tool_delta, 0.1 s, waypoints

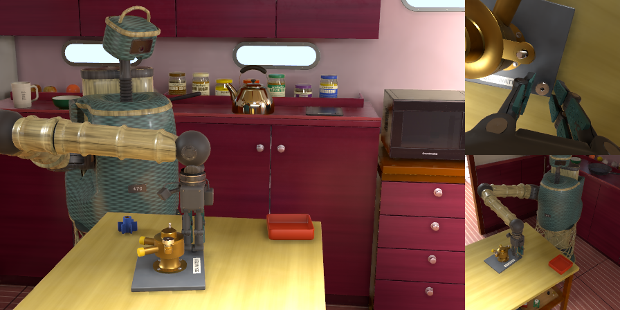R -95 565 1387, 0 100 0, 1 0 100, 38. Base. Camera 610, 0 24 97, 100 0 0

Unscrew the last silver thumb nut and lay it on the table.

R500499447500500583501 B500500500
